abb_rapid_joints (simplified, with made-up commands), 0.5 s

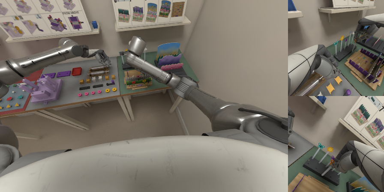R joints 48 14 -45 92 3 -79 55, 745 9 161, 28 2 -96, 96 9 28, 0, tips 18 45 133, 18 56 135, 7 47 69, -11 45 61. L joints 59 61 -65 97 91 -40 34, 693 191 136, -25 -47 -85, -94 34 9, 3, tips 16 -37 134, 17 -65 136, 7 -47 80, -11 -43 71. Torso joints 758. Base. Camera 124 -5 620, 50 -6 -86, -11 -99 0
T_ROB_R: MoveAbsJ [48.4,14.0,-45.5,92.0,2.5,-79.0,55.2], v10, fine, tool0;
T_ROB_R: g_MoveTo 0.0;
T_ROB_R: Set_thumb [17.8,45.4,133.3];
T_ROB_R: Set_index [18.0,56.5,135.0];
T_ROB_R: Set_middle [7.1,47.5,68.8];
T_ROB_R: Set_ring [-10.5,45.0,61.0];
T_ROB_L: MoveAbsJ [59.1,60.7,-64.8,97.0,91.0,-40.1,34.2], v10, fine, tool0;
T_ROB_L: g_MoveTo 3.3;
T_ROB_L: Set_thumb [16.2,-36.6,134.4];
T_ROB_L: Set_index [16.9,-65.0,135.7];
T_ROB_L: Set_middle [7.1,-47.1,80.2];
T_ROB_L: Set_ring [-10.7,-43.4,71.2];
Set_torso [758.1];
Set_base [0.0,0.0,0.0];

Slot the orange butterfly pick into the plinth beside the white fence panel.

T_ROB_R: MoveAbsJ [43.2,12.0,-50.0,104.7,-1.4,-92.1,59.0], v200, fine, tool0;
T_ROB_R: Set_thumb [22.7,84.7,110.0];
T_ROB_R: Set_index [27.0,15.5,107.0];
T_ROB_R: Set_middle [7.1,47.8,68.2];
T_ROB_R: Set_ring [-11.0,46.0,60.4];
T_ROB_L: MoveAbsJ [59.1,60.6,-64.8,96.8,90.9,-40.1,34.1], v10, fine, tool0;
T_ROB_L: Set_thumb [16.1,-36.6,134.4];
T_ROB_L: Set_index [17.0,-65.6,134.8];
T_ROB_L: Set_middle [7.0,-46.4,79.6];
T_ROB_L: Set_ring [-10.7,-43.5,70.9];
